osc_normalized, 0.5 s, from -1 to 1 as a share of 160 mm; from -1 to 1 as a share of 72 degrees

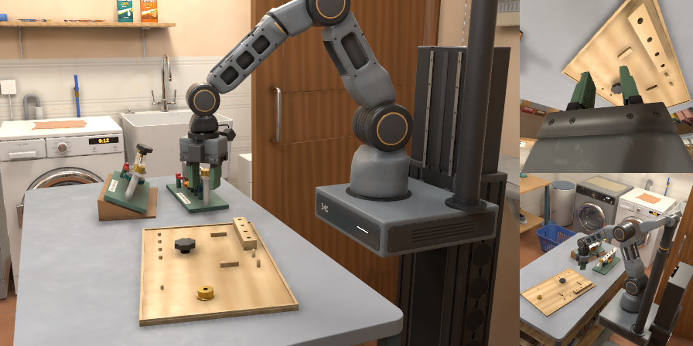R 479 -74 127, 0 -1 -100, -74 67 -1, 41. Base. Camera 804 1060 439, -36 -90 -24, -93 38 0

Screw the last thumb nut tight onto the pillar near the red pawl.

[0.218, 0.718, -0.139, -0.001, 0.002, 0.287, 0.14, 0.000, 0.000, 0.000]
